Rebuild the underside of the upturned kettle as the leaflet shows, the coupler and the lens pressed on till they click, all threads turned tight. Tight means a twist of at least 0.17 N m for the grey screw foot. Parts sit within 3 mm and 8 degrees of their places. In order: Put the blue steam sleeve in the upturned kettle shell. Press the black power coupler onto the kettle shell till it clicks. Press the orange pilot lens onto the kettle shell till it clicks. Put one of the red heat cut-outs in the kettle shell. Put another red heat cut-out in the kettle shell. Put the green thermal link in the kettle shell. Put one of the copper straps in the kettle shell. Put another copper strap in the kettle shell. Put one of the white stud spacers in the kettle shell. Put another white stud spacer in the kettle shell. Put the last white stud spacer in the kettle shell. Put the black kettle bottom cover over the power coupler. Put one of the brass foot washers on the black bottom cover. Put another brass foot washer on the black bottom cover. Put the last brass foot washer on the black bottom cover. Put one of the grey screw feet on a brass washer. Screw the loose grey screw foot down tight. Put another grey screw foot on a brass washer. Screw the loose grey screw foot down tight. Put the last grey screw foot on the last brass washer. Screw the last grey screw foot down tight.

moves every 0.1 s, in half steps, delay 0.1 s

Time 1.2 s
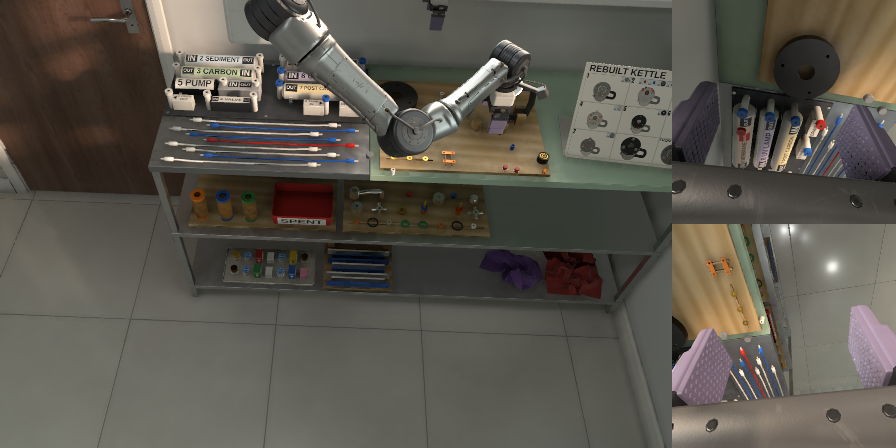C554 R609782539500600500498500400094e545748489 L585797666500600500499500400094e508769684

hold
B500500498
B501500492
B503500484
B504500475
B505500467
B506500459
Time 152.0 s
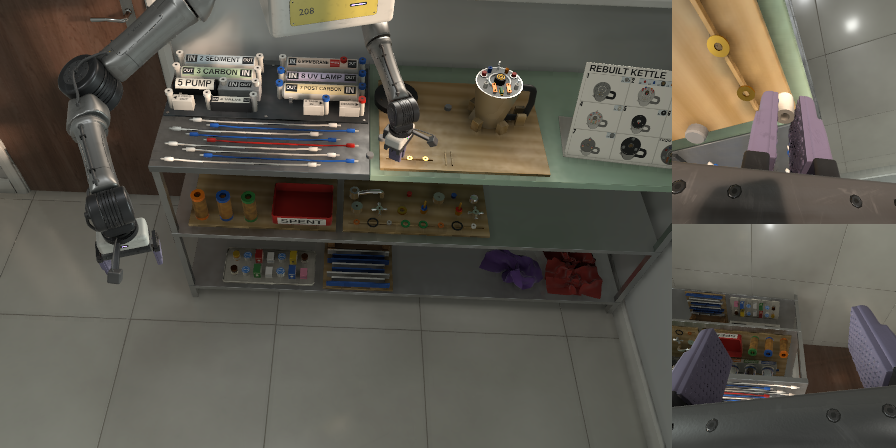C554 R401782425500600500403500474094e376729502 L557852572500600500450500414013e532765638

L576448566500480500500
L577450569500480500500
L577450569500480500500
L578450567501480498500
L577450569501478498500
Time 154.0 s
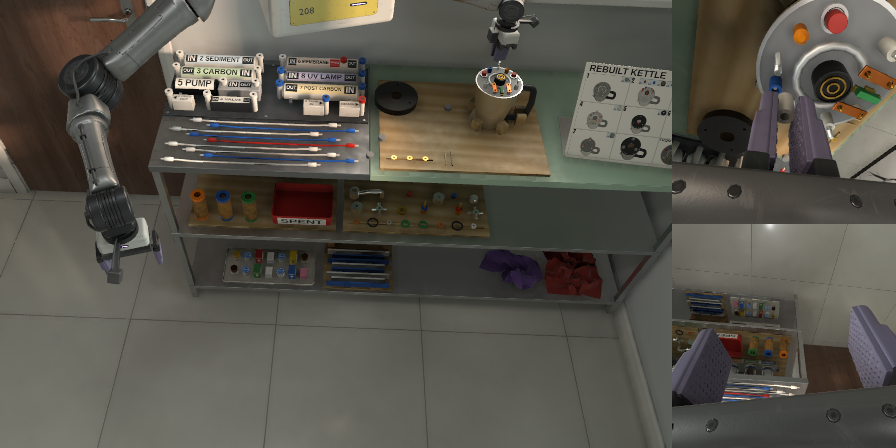C554 R401782425500600500403500474094e376729502 L636812640500600499520499402013e557752657

L504506505
hold
hold
L500502500
L500504500
L502506501
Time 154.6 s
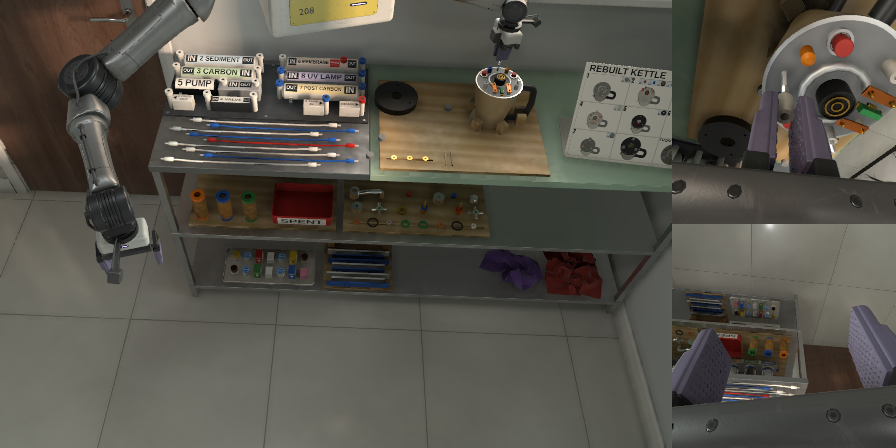C554 R401782425500600500403500474094e376729502 L638814642500600500522500402013e559753656

hold
L500504500
L500506500
L500510500
L500510500
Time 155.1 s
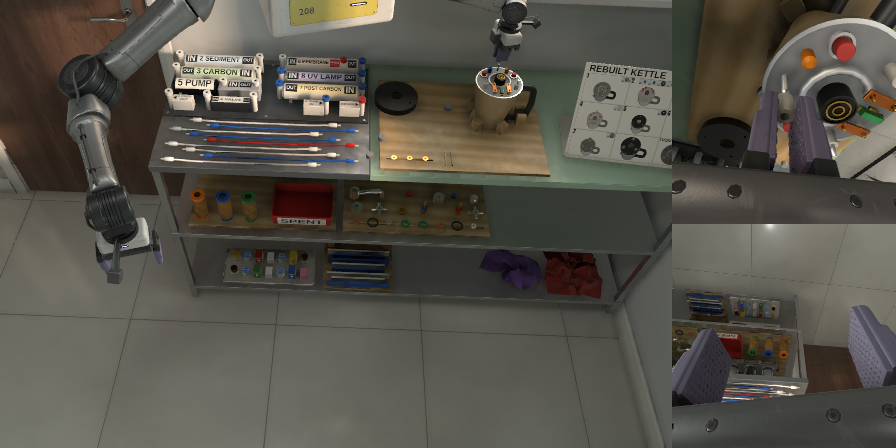C554 R401782425500600500403500474094e376729502 L638816642500600499522500402013e559753656

L500510500
L500512500
L500512500
L500510500
L500510500
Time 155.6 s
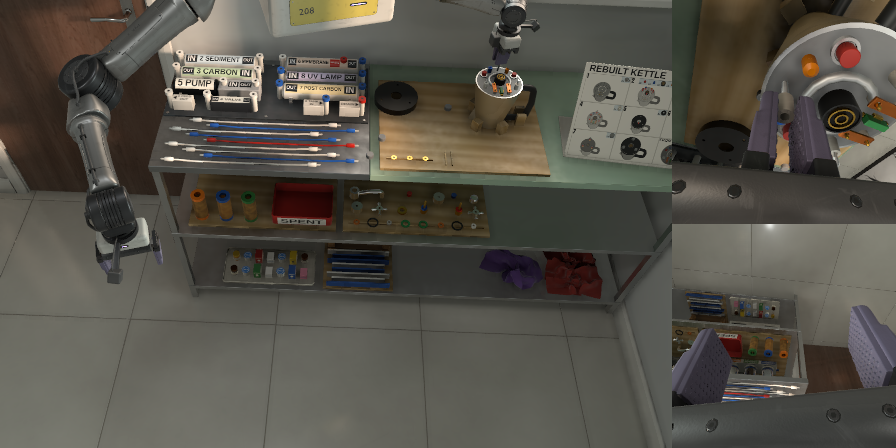C554 R401782425500600500403500474094e376729502 L638818642500600499522499402013e560754655

L500510500
L500510500
L500510500501498498500
L500512500
L500512500500500500500
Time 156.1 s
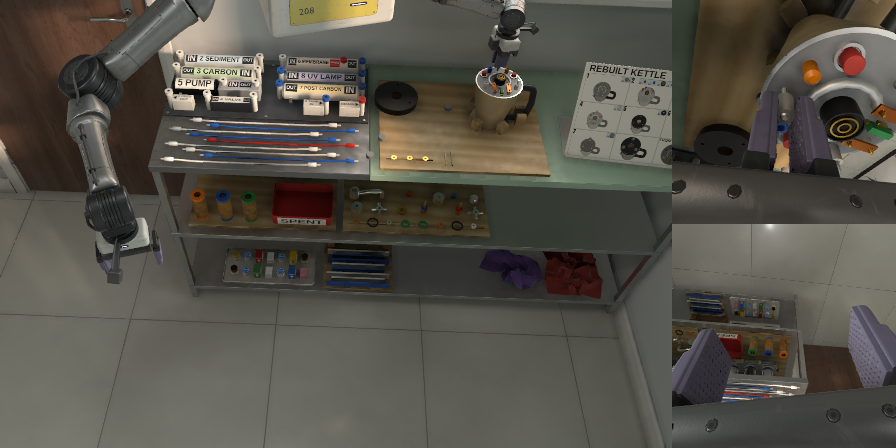C554 R401782425500600500403500474094e376729502 L638821642500600500522500402013e560755654

L500510500
L500508500
L500508500
L500506500
L500502500500500500510
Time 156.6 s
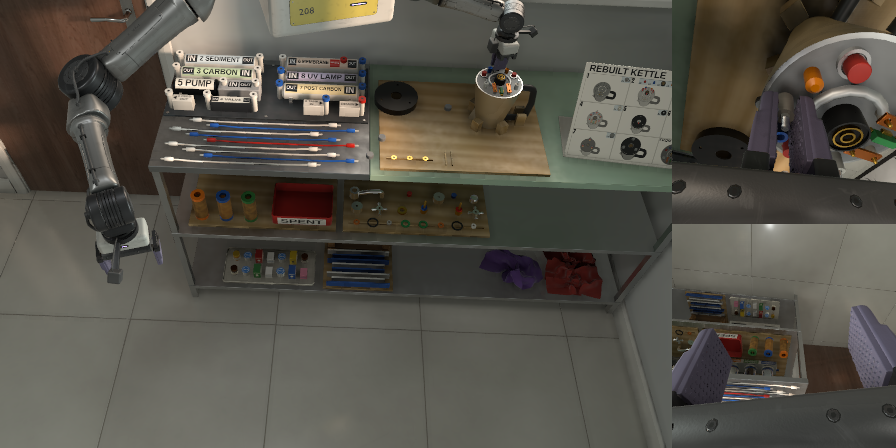C554 R401782425500600500403500474094e376729502 L638824642500600500522500402013e560756653

L500500500500500500504
hold
hold
hold
hold
